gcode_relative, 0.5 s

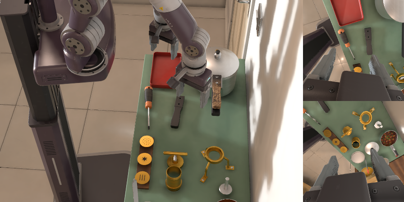R 370 -332 384, -1 1 -100, 77 -63 -1, 72. L 320 5 259, -1 2 -100, 80 -60 -2, 75. Base. Camera 185 -1315 1534, 4 65 -76, 100 -9 -2

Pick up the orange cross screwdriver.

T1 G91 G1 X-0.3 Y0.2 Z-0.5 A0.1 B0.0 C0.0 S69.0
T2 G91 G1 X-48.4 Y-83.0 Z-85.2 A-0.1 B-0.2 C21.1 S71.0
